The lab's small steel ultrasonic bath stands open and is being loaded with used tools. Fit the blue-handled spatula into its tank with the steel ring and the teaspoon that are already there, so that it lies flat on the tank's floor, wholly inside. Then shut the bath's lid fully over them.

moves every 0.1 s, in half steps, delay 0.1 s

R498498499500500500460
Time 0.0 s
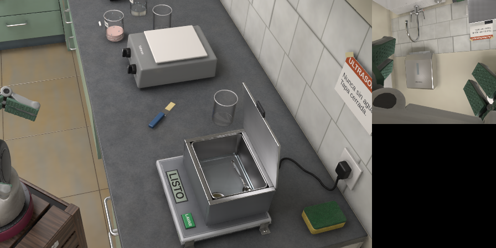C547 R453628355592540497517468593112

R510500509491494501460
R527504528480484504460
R537506540471478505500
R541508543469476505500
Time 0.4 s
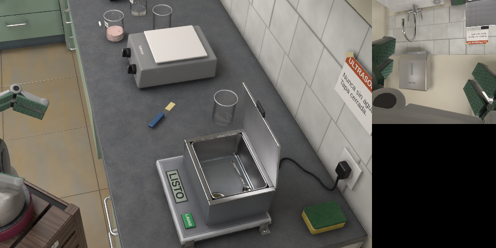C547 R455629358591541499513474596112

R540508545467476504461
R540508545467476504500
R538508544467476504500
R536510544468476502500
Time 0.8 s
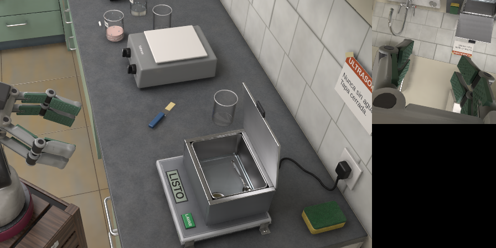C547 R466631368589546505494500600071

R534512543468476502500
R534512543468476502500
R534514543468474502500
R532514542468474502500
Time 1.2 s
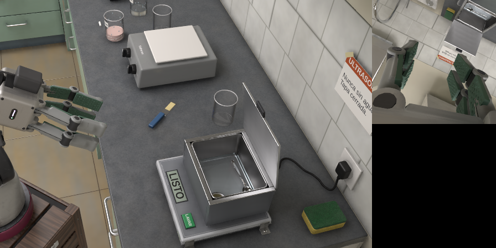C547 R473634376587549509479520596060

R530514544468476502500
R530514544468476500500
R528516543470474501500
R529518541470474501500
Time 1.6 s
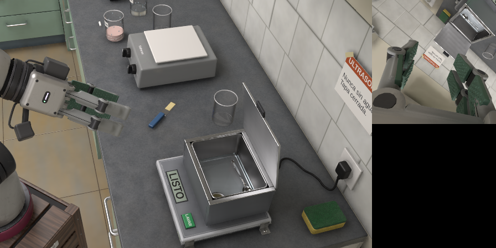C547 R481637387584553513460542581060

R527518540468474500500
R524518542468474500500
R524518542469474498500
R524520542471474499500
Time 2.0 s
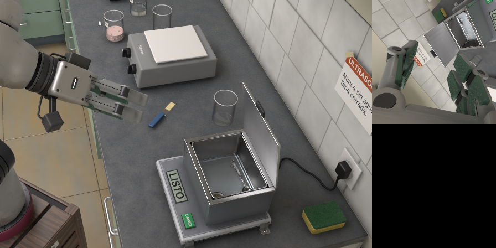C547 R487642396580557516446558561060

R522522541471472499500
R520522542471472499500
R520522542471472499500
R518522542472472497500
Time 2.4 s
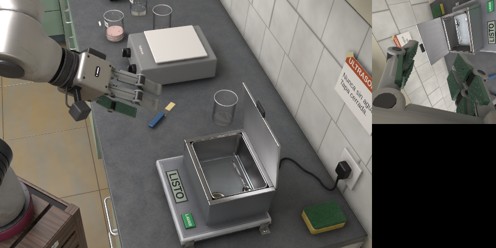C547 R492646403577560519438568539060

R518524540472472497500
R516524541472472497500
R516526541472472497500
R514526540472472495500
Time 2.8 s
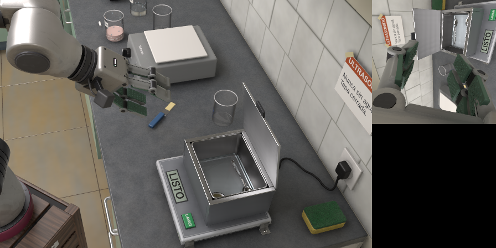C547 R496652414574564521433574507060

R514526540472472497500
R511528542472470497500
R510528541474470496500
R508528540474470496500
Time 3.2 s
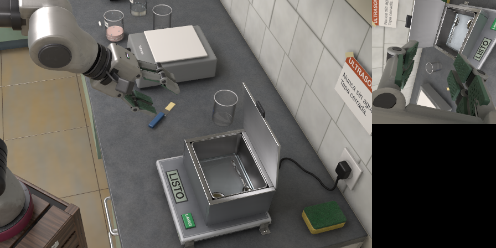C547 R499657421571567522436574481060

R508530540474470496500
R508530540474468496500
R506532540474468496500
R506530540474470496500
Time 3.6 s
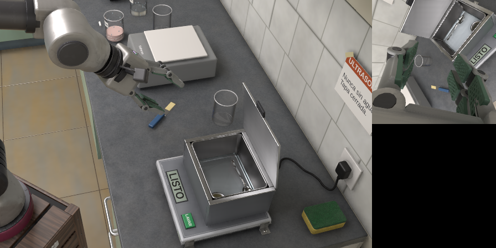C547 R502665431567570525446569451060

R504532539474470496500
R502532539476468496500
R500534538477466494500
R499536540477468494500
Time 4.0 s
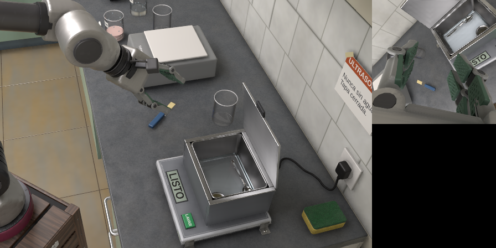C547 R503672439563573526462559429060

R499536540477468494500
R498536539476468496500
R496536539478466497500
R496536539478466497500
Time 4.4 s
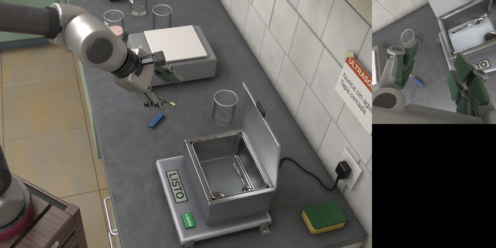C547 R504680448560576527482545413060

R494536538478466495500
R493538540478466495500
R491540539478466495500
R490542537478466495500
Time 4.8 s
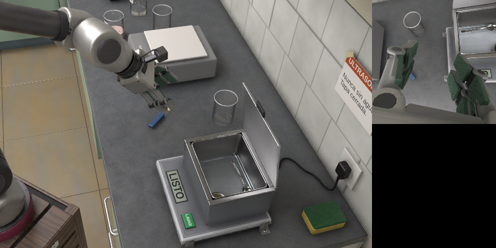C547 R503689456555578529505531405060

R488540536480466496500
R487540538480464498500
R487542538480464498500
R487542538480464496500
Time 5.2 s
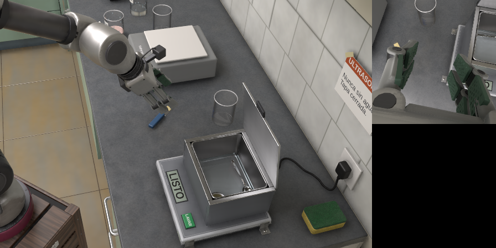C547 R501698464550582529530516406060

R484542537480466496500
R482544536480466498500
R482544536482464498500
R482546536482464498500
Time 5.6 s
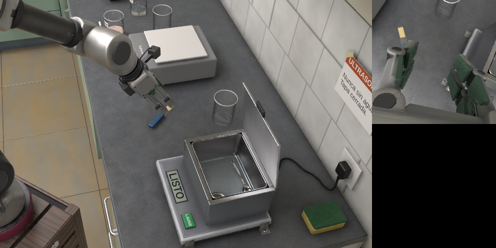C547 R499706471545584529550503413060

R479546537482464498500
R477546537482464498500
R477546537484462499500
R478548535484462499500
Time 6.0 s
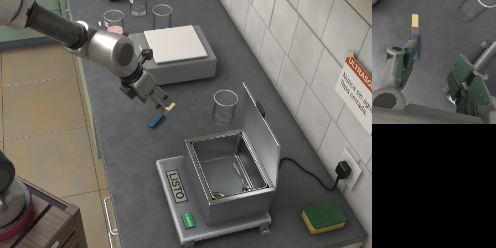C547 R495717479539588528570491429060

R481536525488472498500
hold
hold
R498496499
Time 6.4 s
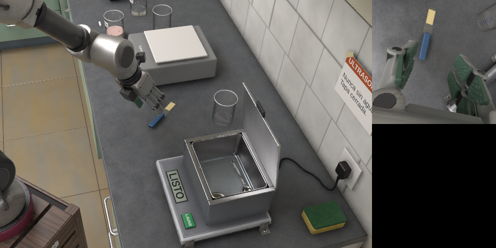C547 R492724484534590527582485445060

hold
R498496499500500500500
R501502504497500503500
R503512509492500510500
R506528519486500516500
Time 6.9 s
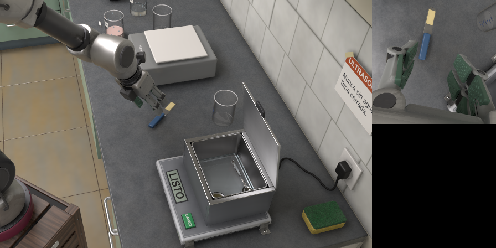C547 R492724485534590527582485445060

R511538525482498522500
R511544531479498527500
R511546531478498529500
R510552528479498527500
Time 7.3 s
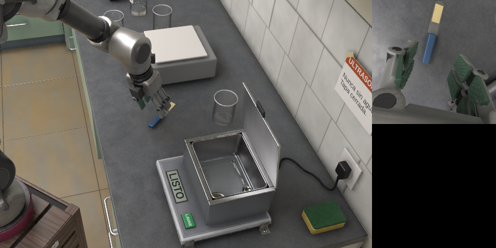C547 R495732489520597516584491447060

R510558522482500523500
R506556515486500518500
R503548505490500511500
R497532501496500507500
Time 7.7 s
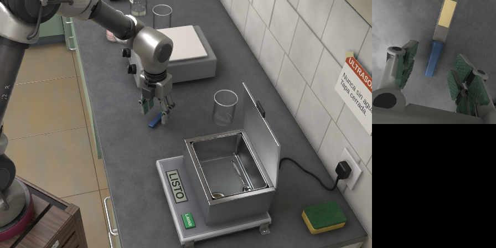C547 R497744494503600502585499448060

hold
hold
R499496497500500500460
R499496497500500500460
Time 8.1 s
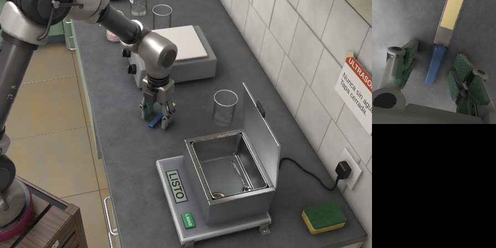C547 R497749495500600500585500448060

R498496499500500500460
hold
hold
R498496499501500498460
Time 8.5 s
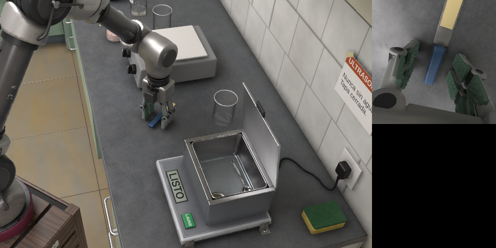C547 R497749495499600500585500448048

R498496499501500498475
hold
hold
hold
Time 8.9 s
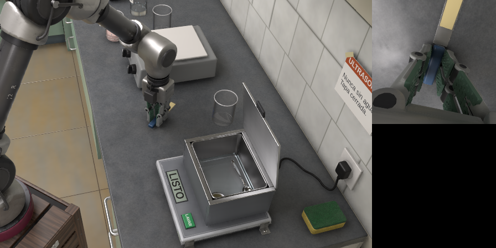C547 R497749495500600500586500448020

hold
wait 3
R497496497
R497494497
hold
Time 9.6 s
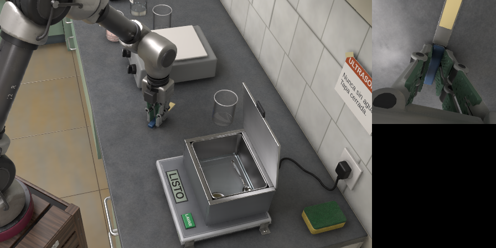C547 R497749494500600500585500448018

hold
hold
R498468499503508499500
R499438497508518496500
R503420491511528493500
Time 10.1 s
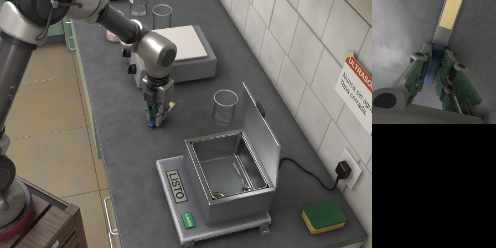C547 R497747494500600501584500446018

R509422484513534494500
R514430477513536494500
R517440474513536494500
R518452470513536492500
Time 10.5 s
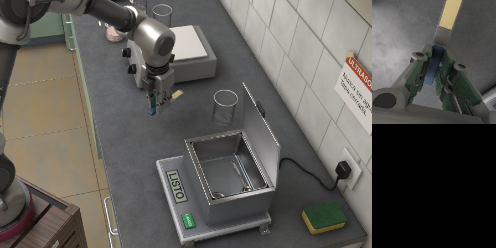C547 R499732492506599509571502429018

R521456467513538492500
R522458465513538492500
R522458465513536492500
R522460465513536492500
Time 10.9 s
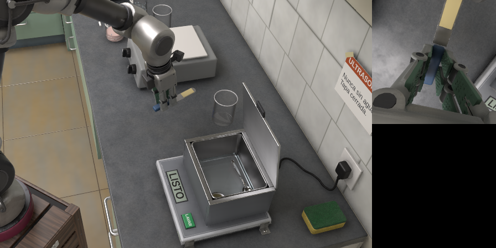C547 R504723485515598516550506413018

R521460467513538492500
R522462465513538494500
R522464465513538494500
R523468463513538494500
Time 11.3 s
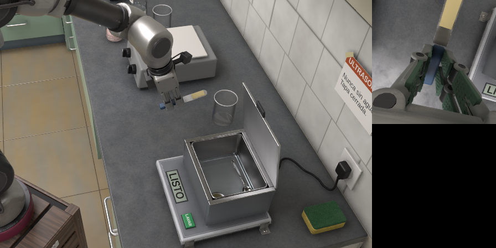C547 R508715478524595520526513404018

R523472463512538496500
R523474461511538497500
R523476463511538497500
R523478461513538498500
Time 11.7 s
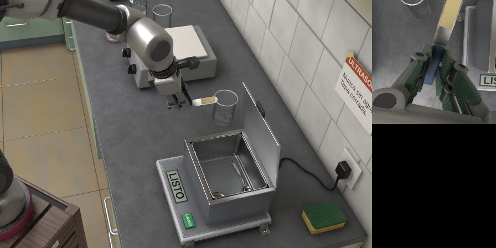C547 R514710471532592520500522402018

R523482461513538500500
R525484462512538502500
R523486463512538502500
R523488461512538502500
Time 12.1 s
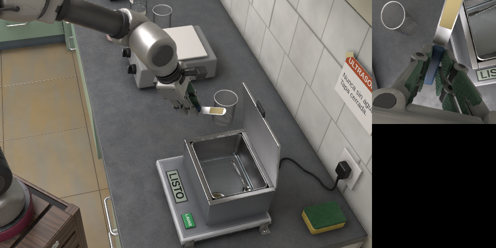C547 R519707463538591519474530408018

R524490459512538502500
R524492459512538502500
R523492461511538504500
R523494461513538504500
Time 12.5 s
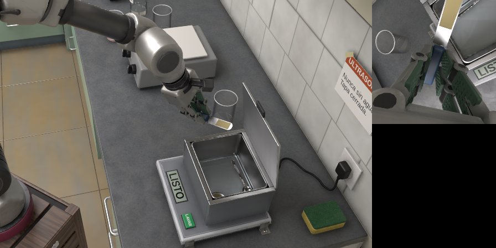C547 R524705456540590517453537420018

R524496459513536504500
R524496459513536504500
R524496459513538506500
R523498461513538506500
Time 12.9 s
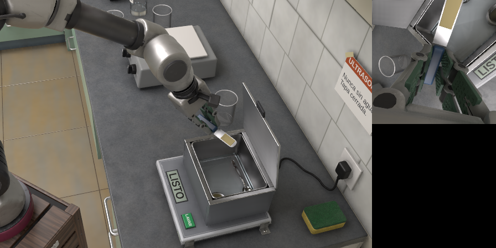C547 R529705448542590515433542439018

R523500461513538506500
R521502461513536506500
R520500465511532506500
R512500477508520503500
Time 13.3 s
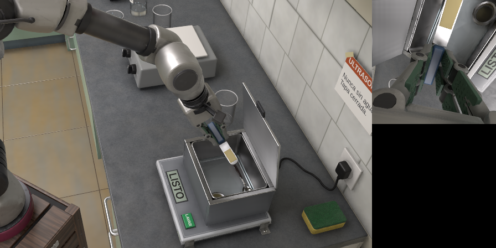C547 R535706439541590512416543467018

hold
hold
hold
hold
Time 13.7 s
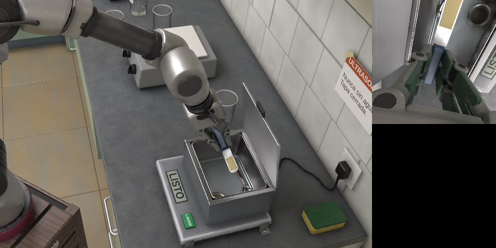C547 R537706436541591512413542476018

R501514498497500508500
R505534497495498515500
R510556495492498525500
R513568494491498528500
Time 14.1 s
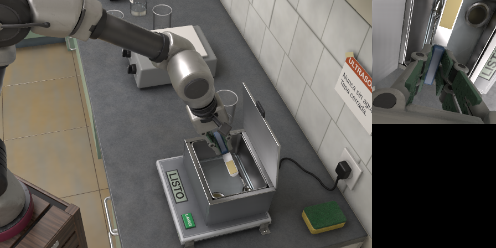C547 R538711436534593510410536474018

R512576496491498527500
R511578497494498519500
R511570499497498509500
R508564501
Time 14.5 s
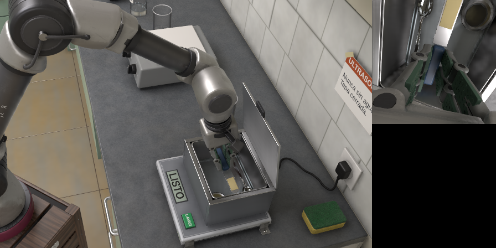C547 R541725435519598505406519472018

R506548502500500500500
R504536501
R504524501500500500500
R500518500
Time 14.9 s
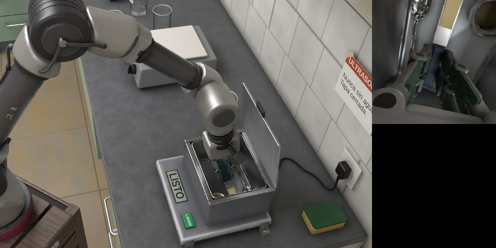C547 R543738436517598505406517471018

R500508500
R498500499
hold
hold
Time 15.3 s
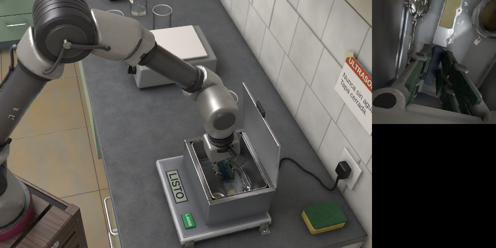C547 R543740436517599504406517471018

hold
hold
hold
R498498499502500501514
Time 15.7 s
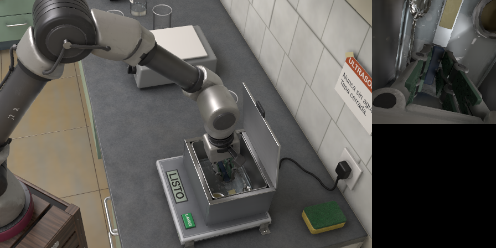C547 R543740436517599504406517471018

hold
hold
hold
hold
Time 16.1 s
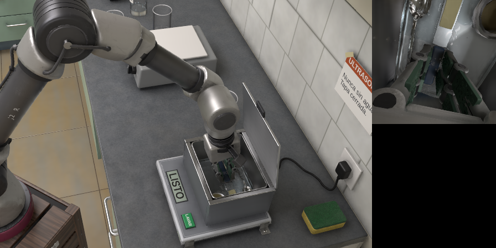C547 R543740436516599504406517471018

hold
hold
hold
hold
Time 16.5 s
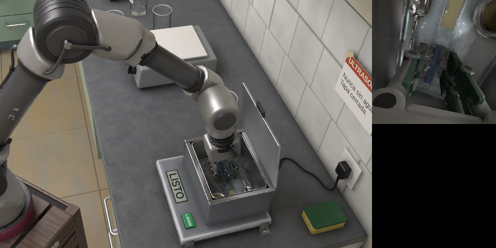C547 R544740436516599505406517471031

R492482499500500500500
R488456498
R485422495501500498500
R483398494501500498500
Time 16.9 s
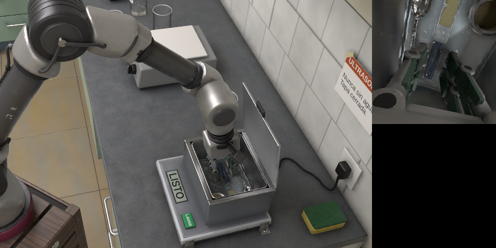C547 R542734436516599505406517471032

R484384492500500494500
R487382494499500489500
R492382493501500485500
R494382494501500484500
